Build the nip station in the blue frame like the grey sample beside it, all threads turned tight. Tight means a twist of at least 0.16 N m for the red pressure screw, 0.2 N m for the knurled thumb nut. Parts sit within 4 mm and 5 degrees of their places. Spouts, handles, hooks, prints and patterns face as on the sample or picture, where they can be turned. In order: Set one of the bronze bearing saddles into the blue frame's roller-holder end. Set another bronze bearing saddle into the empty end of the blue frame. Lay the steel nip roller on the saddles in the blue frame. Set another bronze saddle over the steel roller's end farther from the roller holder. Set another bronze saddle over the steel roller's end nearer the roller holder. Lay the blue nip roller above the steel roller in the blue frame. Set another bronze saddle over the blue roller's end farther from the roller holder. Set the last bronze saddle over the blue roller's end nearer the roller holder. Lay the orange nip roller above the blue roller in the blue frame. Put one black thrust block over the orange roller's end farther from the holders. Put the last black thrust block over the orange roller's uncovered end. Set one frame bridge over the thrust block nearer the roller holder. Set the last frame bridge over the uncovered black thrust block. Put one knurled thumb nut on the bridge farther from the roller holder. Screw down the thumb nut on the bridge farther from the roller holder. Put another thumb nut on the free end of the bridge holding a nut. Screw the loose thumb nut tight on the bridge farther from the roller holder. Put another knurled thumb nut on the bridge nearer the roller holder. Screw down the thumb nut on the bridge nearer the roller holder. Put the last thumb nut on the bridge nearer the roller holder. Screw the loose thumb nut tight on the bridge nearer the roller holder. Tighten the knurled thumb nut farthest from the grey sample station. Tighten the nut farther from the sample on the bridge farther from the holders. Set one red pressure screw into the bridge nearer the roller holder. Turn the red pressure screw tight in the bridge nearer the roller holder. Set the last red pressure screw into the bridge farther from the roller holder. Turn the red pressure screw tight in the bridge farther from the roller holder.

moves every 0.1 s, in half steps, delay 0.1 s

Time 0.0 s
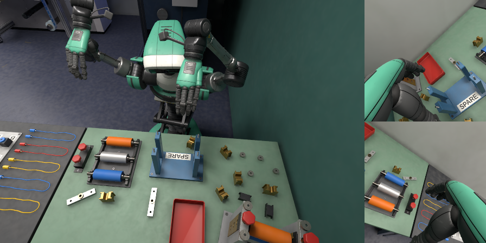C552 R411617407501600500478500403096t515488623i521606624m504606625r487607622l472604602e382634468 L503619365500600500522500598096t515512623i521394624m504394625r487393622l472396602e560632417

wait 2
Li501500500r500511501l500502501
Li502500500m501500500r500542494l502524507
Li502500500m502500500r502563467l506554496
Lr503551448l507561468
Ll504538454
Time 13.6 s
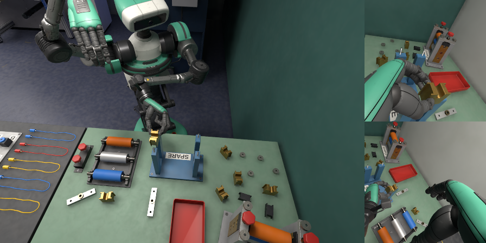C552 R439583381501600500540500409096t515488623i521606624m504606625r487607622l472604602e379601417 L476655356490555417401499512021t514471624i523435625m506435624r490457556l478458551e522651446

L500498503496500499500
L500498503492498501500e506496502
L500498503486498504500
L502496504483498504500t506469488i498514495
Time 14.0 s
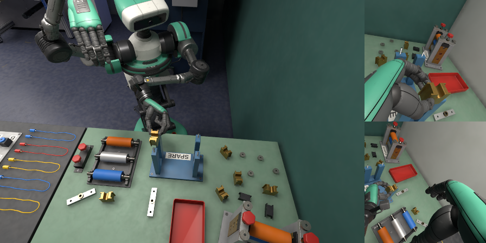C552 R439583381501600500540500409096t515488623i521606624m504606625r487607622l472604602e379601417 L476655356490551415401500511021t514471624i523435625m506435624r490457556l478458551e522651446

L502498504486498501500
L500498503489498501500
hold
hold
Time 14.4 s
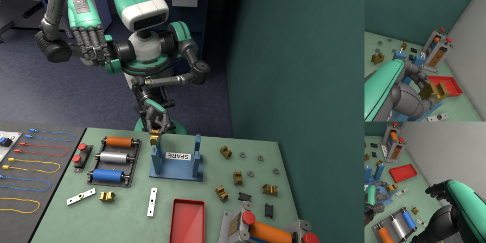C552 R439583381501600500540500409096t515488623i521606624m504606625r487607622l472604602e379601417 L476655357491543410400499510021t515471624i523434625m506435624r490457556l478458551e523652447

hold
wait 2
L500502503498500499500
L500506503
L500510503497502497500
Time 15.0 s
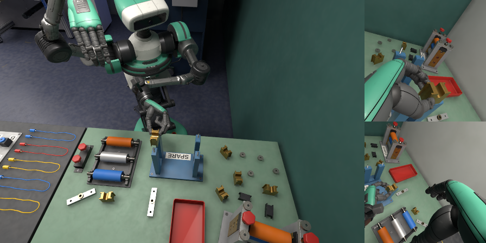C552 R439583381501600500540500409096t515488623i521606624m504606625r487607622l472604602e379601417 L476656357491542410400500510021t515471624i523434625m506435624r490457556l478458551e523653447

L499510502
L499510502
L500508503498500499500
L500508503
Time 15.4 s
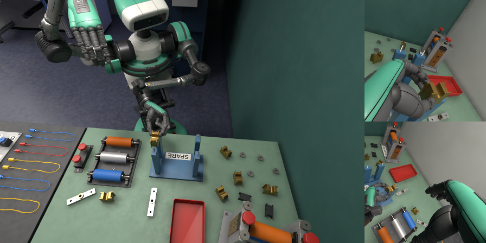C552 R439583381501600500540500409096t515488623i521606624m504606625r487607622l472604602e379601417 L476659357491542410401501511021t515471624i523434625m506435624r490457556l478458551e524654447

L500508503e503498500
L499506502t504470487i499515495m499514494
L499502502
hold
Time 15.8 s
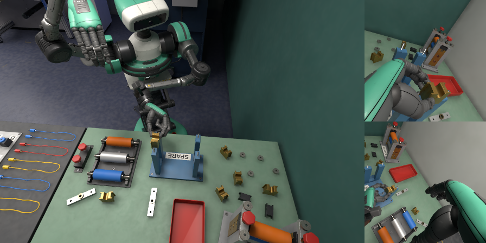C552 R439583381501600500540500409096t515488623i521606624m504606625r487607622l472604602e379601417 L476661357491541409401501511021t515471624i523434625m506435624r490457556l478458551e524654447

hold
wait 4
L497508503
L497522503
L499544502
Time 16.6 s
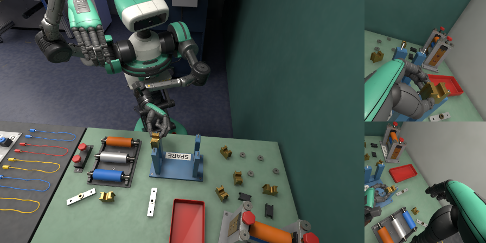C552 R439583381501600500540500409096t515488623i521606624m504606625r487607622l472604602e379601417 L476661357491541409401501511021t515470624i523434625m505435624r490457556l478458551e524655447

L499564502
L499584502e493570515
L499594502e485596524
L500598503e482590530
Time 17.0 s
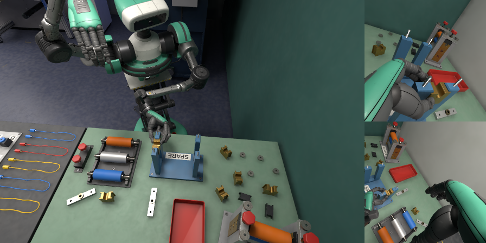C552 R439583381501600500540500409096t515488623i521606624m504606625r487607622l472604602e379601417 L476675357491542409401501511021t515470623i523434625m506434624r490457556l478458551e524664449

L500592503e482576530
L499576502e486552522
L500558503
L500536503
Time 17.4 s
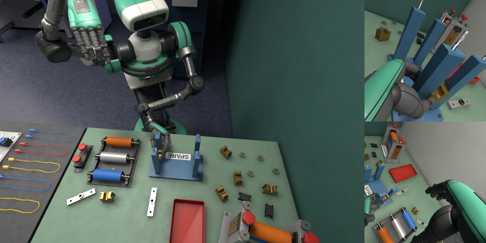C552 R439583381501600500540500409096t515488623i521606624m504606625r487607622l472604602e379601417 L476695357491542410401501511021t515470623i523434625m505434624r490457556l478458551e520681455

L499522502e492518509
L499512502e491520511
L500506503t503471488e493516508
L499502502
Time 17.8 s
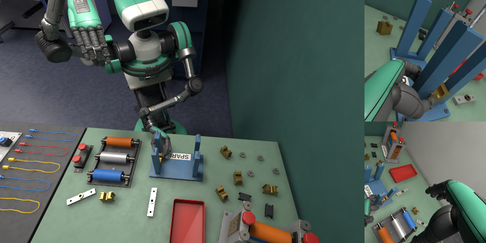C552 R439583381501600500540500409096t515488623i521606624m504606625r487607622l472604602e379601417 L476701357491542410401501511021t515470623i523434625m505434624r490457556l478458551e518685457

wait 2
Lt501484495i499508498m500507498
Lt499500500i500501500m500501500
Lt500501500i500499500m500499500
Lt500501500i500499500m500499500
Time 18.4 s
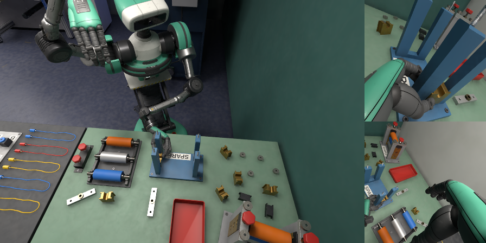C552 R439583382501600500540500409096t515488623i521606624m504606625r487607622l472604602e379601417 L476702357491541409401501511024t515472624i523433625m506433625r490457556l478458551e518686457

Lt500501500i500498500m500498500
Lt500502500i500498500m500498500
Lt500507500i500494500m500494500r500502503l500501502
L502500501r500501503l501503503
Li500497500m500497500r500502506l501502505
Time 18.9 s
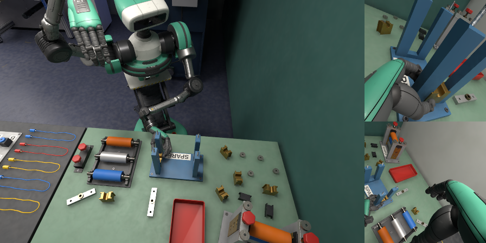C552 R438583382501600500540500409096t515488623i521606624m504606625r487607622l472604602e379601417 L476702357491541409401501511028t515474624i524430625m506431625r490457556l478458551e518686457

Lr500501503l500501503
L500496503i500501500l500500502
L501488511r500500502l500500502
L503472524m501500500
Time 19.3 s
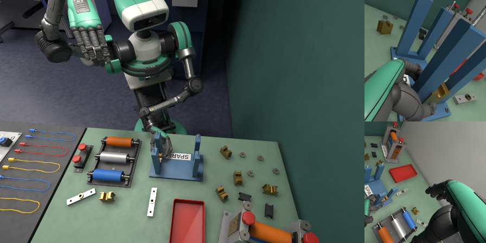C552 R439583382501600500540500409096t515488623i521606624m504606625r487607622l472604602e379601417 L476702357491541409401501511038t515479624i524426626m506426625r490459561l478461556e518686458

L506456539r500500502
L505440549t500503501i500497500m500497500r500500502l501500502
L505428555r500500502e530486502
L523428547501494498500m500498500r500500502
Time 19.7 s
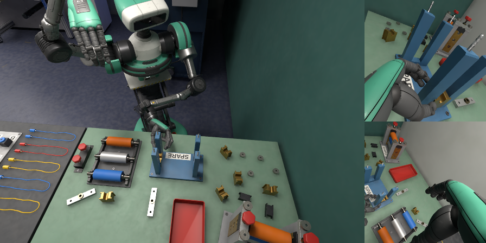C552 R439583381501600500540500409096t515488623i521606624m504606625r487607622l472604602e379601417 L477693365490541409401501511039t515480624i524426626m506426625r490459564l478461558e523686459

L552442526504486498500t500501500
L578464514507480501500r500501501
L592484510507476501500e536490513
L599498511507474501500e538492517
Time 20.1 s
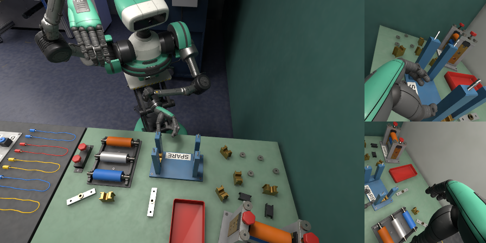C552 R438583382501600500540500409096t515488623i521606624m504606625r487607622l472604602e379601417 L487681372498544410400501502044t515483625i524424626m506424625r490459566l479461559e530683460

L599508511507474501500e527510524
L596520511507474501500e511536530
L594528510507472501500e494550534
L592534510507472501500e483552535
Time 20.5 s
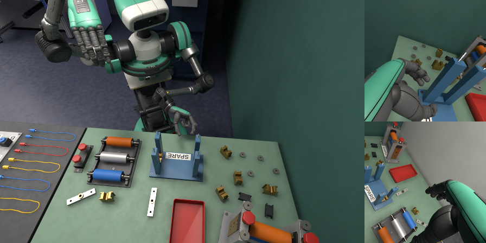C552 R439583382501600500540500409096t515488623i521606624m504606625r487607622l472604602e379601417 L509682375515549414401501484044t515483625i524424626m506424625r490460566l479461559e536685465

L592540510509472502500e485542532
L589544511507472504500e485534527
L587546509506472502500e493522520
L582544510506474502500e495516515
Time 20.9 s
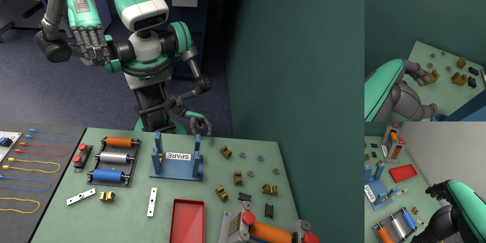C552 R438583382501600500540500409096t515488623i521606624m504606625r487607622l472604602e379601417 L530691377531554422407500464044t515483625i524424626m506424625r490460566l479461559e533695472

L572540509506478502500e488516511
L553532506503482503500
L536520504502488501500
L519510503502494501500
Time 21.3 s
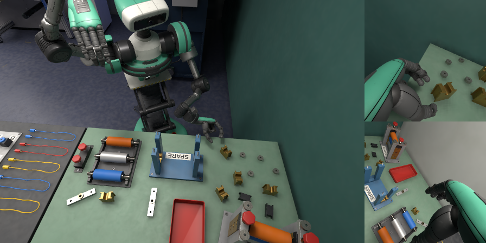C552 R439583381501600500540500409096t515488623i521606624m504606625r487607622l472604602e379601417 L545699379541558429413500450044t515483625i524424626m506424625r490460566l479461559e531698475

L506504502
hold
hold
hold
L504502493
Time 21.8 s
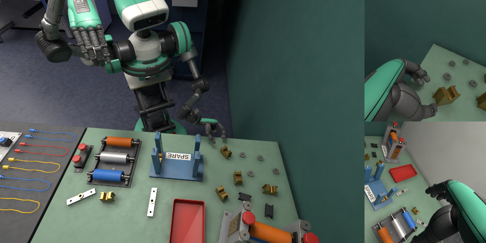C552 R439583382501600500540500409096t515488623i521606624m504606625r487607622l472604602e379601417 L548701380543559432416500446044t515483625i524424626m506424625r490460566l479461559e531698475

L509506487
L514512478
L516518472
L518522470
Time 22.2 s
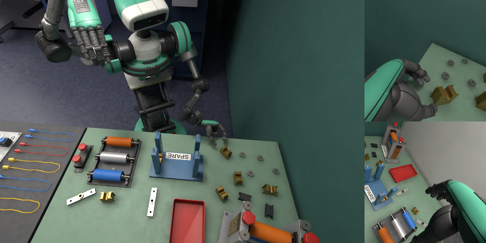C552 R439583382501600500540500409096t515488623i521606624m504606625r487607622l472604602e379601417 L550703377543559432416500446044t515483625i524424626m506424625r490460566l479461559e531697474

L518522473500500500500t500497500i500503500m500503500
L514516481t500495500i500502500m500502500
L509510487t501485498i499507499m500506499r500500498l500500498
Lt500497500i500502500m500501500r499500500l500500501
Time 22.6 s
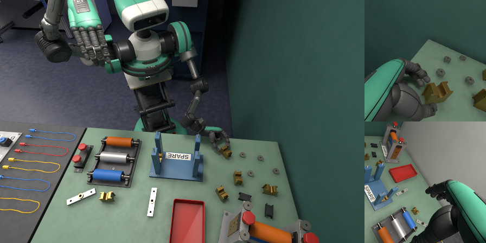C552 R439583381501600500540500409096t515488623i521606624m504606625r487607622l472604602e379601417 L554707371544559432416500446040t515480625i524426626m506426625r490460566l479461559e529696471

Lt501489498i500507499m500506499r500500499l500500499
Lt500501501i501501501m500501501r500500501l500500501
L500500500t500498500i500506500m500507500
Lt500503500i500499500m500504500
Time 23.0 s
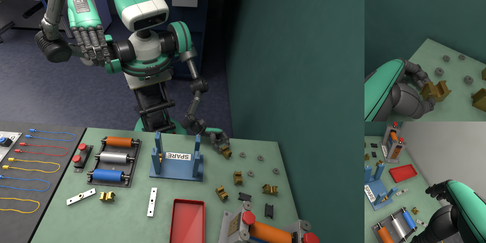C552 R439583382501600500540500409096t515488623i521606624m504606625r487607622l472604602e379601417 L554708370543559432416500446026t515472624i523431625m506430625r490460565l479461559e529695470

Lt501488497i499506498m500506498r500500499l500500499
Lt502475492i499511497m499509496r500500497l501500497
Lt503467487i498515496m499513495
Lm499513494r500500497l501499497
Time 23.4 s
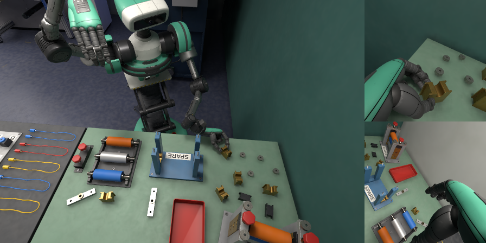C552 R439583381501600500540500409096t515488623i521606624m504606625r487607622l472604602e379601417 L554708370543559432416500446022t515471624i523433625m506433625r490460565l479461558e528695470

Lt504469487i498516495m500515494r500500497l501499497
hold
Lr500500497l500500498
Ll500500498
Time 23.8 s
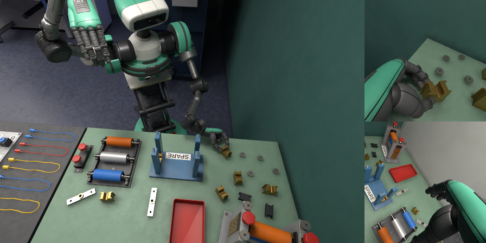C552 R439583382501600500540500409096t515488623i521606624m504606625r487607622l472604602e379601417 L554708370543559432416500446021t515469624i523434625m507433625r490460560l479460554e528695470

Lr500499497l500500498
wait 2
L500500497r500499499l500499499
hold
L500500500
Lr499499499l500499499
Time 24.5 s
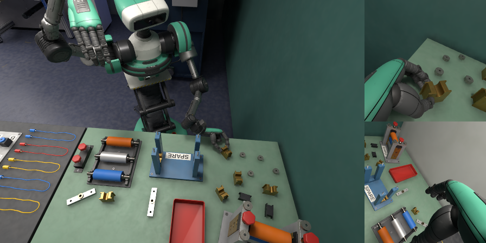C552 R439583382501600500540500409096t515488623i521606624m504606625r487607622l472604602e379601417 L555708370543559432416500446021t515469624i524434625m507433625r490459557l479459551e528695470

hold
L500494500
L500484500
L497470497498502499500
L493460496497504497500
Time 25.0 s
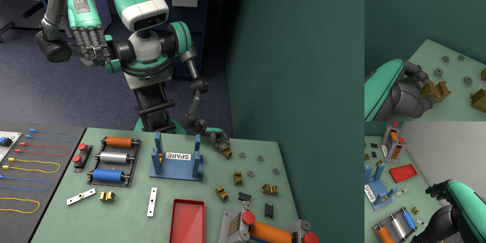C552 R439583381501600500540500409096t515488623i521606624m504606625r487607622l472604602e379601417 L555706370543559432416500446021t515469624i523434625m507433625r490458556l478458551e529695470

L491450495495506496500e512490495
L490448494494508495500e514488496
L487444491493510496500e511488496
L485432487490512496500
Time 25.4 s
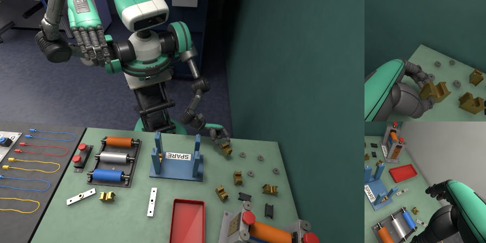C552 R439583381501600500540500409096t515488623i521606624m504606625r487607622l472604602e379601417 L552697368541556428413501451021t515469624i523434625m507433625r490458556l478458551e530693469

L482418484488516495500
L477408483488518492500
L476404482487518494500e513476485
L474402481485518495500e513472482
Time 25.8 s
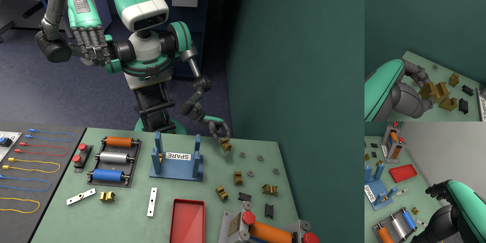C552 R439583381501600500540500409096t515488623i521606624m504606625r487607622l472604602e379601417 L548679364534548419408501462021t514469624i523434625m507433625r490458556l478458551e532690467

L473404479488520495500
L469404478490522496500
L459410478491524498500t506470487i498517494m498515494r500499500
L447418478496528499500e496468478
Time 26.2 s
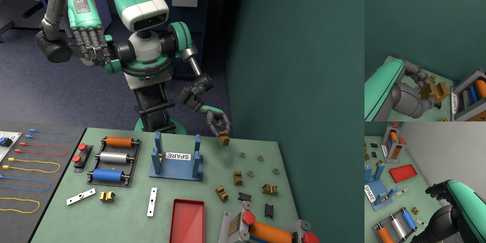C552 R439583381501600500540500409096t515488623i521606624m504606625r487607622l472604602e379601417 L541658359522541411403500476021t514469624i523434625m507433625r490458556l478458551e534684463

L438444480504530501500e493470478
L432478484514528502500e484480478
L434506488519524503500e479488482
L441518492519520503500e482494487
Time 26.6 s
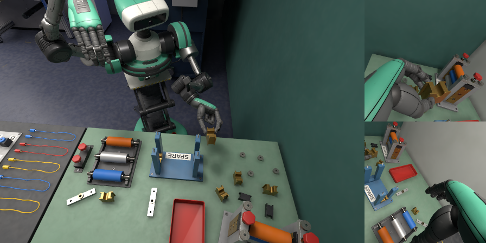C552 R439583381501600500540500409096t515488623i521606624m504606625r487607622l472604602e379601417 L526650354503547412400500497021t516470624i523434625m505434624r490457556l478458551e531678458

L457520495514514502500
L474520496510508501500
L487512500
L496504502500502500500
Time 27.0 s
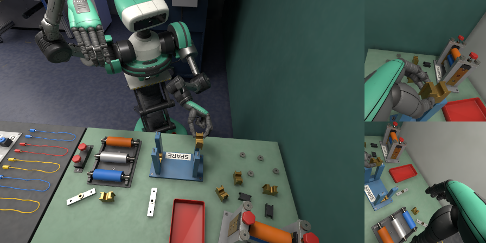C552 R439583381501600500540500409096t515488623i521606624m504606625r487607622l472604602e379601417 L518655353495555417400499506021t516470624i523434625m505434624r490457556l478458551e528677456

L500498503
hold
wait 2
Lt504469487m500514495
L499500502498502499500
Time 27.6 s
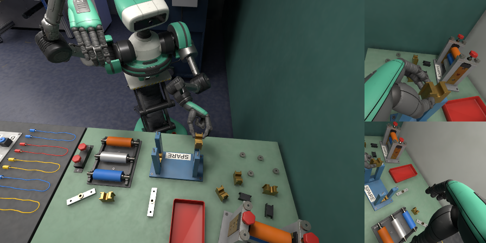C552 R439583381501600500540500409096t515488623i521606624m504606625r487607622l472604602e379601417 L518655353494555417400499506021t516470624i523434625m505434624r490457556l478458551e528678456

L500504503494502498500
L500506503491502498500
L502508501493502499500
L502510501494502498500
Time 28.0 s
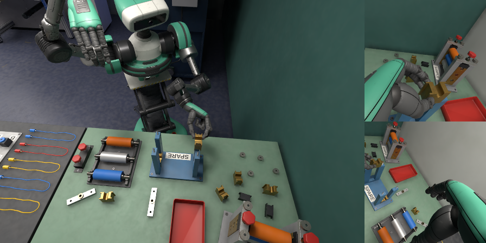C552 R439583381501600500540500409096t515488623i521606624m504606625r487607622l472604602e379601417 L518657353493552415400500508021t515469624i523434625m506433625r490457556l478458551e529680458

L500510503494502498500
L499508502
L499508502
L499508502
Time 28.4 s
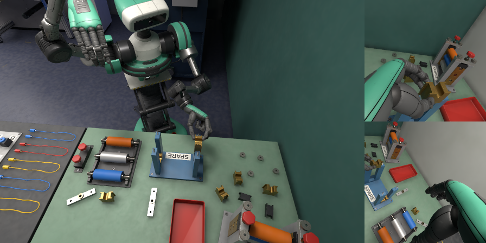C552 R439583381501600500540500409096t515488623i521606624m504606625r487607622l472604602e379601417 L518659353493550414400502509021t515469624i523434625m506433625r490457556l478458551e530682459

hold
hold
L500500500
hold
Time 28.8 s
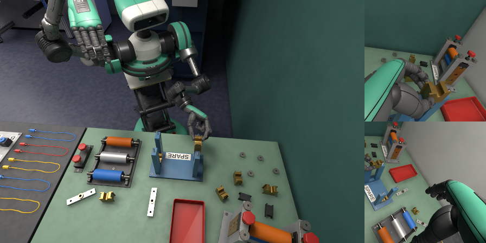C552 R439583382501600500540500409096t515488623i521606624m504606625r487607622l472604602e379601417 L518660353493550414400502509021t515469624i523434625m506433625r490457556l478458551e530683460

L500504500
L500512500
L498530499
L498554496e504520517
